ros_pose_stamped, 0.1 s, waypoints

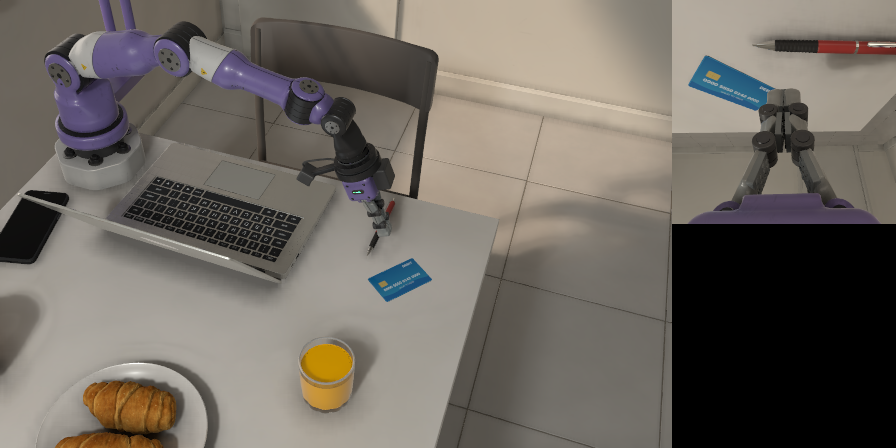R 535 -35 53, 35 3 -93, -7 100 0, 0. Camera 734 -826 866, -23 67 -71, 94 34 1
pose: {position: {x: 0.5352, y: -0.0351, z: 0.0530}, orientation: {x: -0.034, y: 0.983, z: 0.007, w: 0.181}}
gripper: {position: 0.0000}

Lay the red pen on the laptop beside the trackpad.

pose: {position: {x: 0.5339, y: -0.0346, z: 0.0518}, orientation: {x: -0.034, y: 0.983, z: 0.011, w: 0.182}}
gripper: {position: 0.0007}
